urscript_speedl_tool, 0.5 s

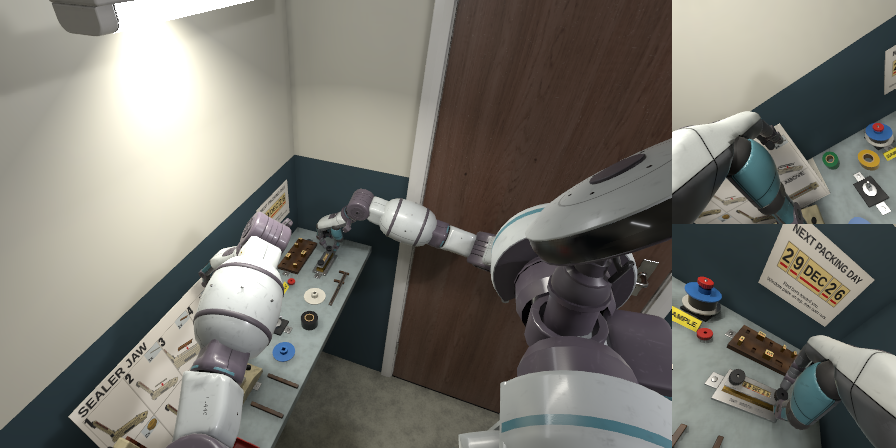R -12 964 1139, 2 100 2, -87 1 50, 7, tips 21 39 153, 23 79 154, 9 55 79. L -243 734 693, 0 100 0, 94 0 -34, 119, tips 21 13 152, 30 -130 154, 6 -130 154. Base. Camera 1884, 1 60 80, 100 -1 0

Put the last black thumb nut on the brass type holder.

speedl(in_tool([0.000, 0.000, 0.001, 0.00, 0.00, 0.00]), a=5) # right
rq_move(227) # right
set_thumb([-0.001, -0.025, 0.004]) # right
set_index([-0.003, 0.022, 0.004]) # right
set_middle([0.000, 0.000, 0.000]) # right
speedl(in_tool([0.000, 0.000, 0.000, 0.00, 0.00, 0.00]), a=5) # left
rq_move(0) # left
set_thumb([0.000, 0.000, 0.000]) # left
set_index([0.000, 0.000, 0.000]) # left
set_middle([0.000, 0.000, 0.000]) # left
set_base([0.000, 0.000, 0.000])
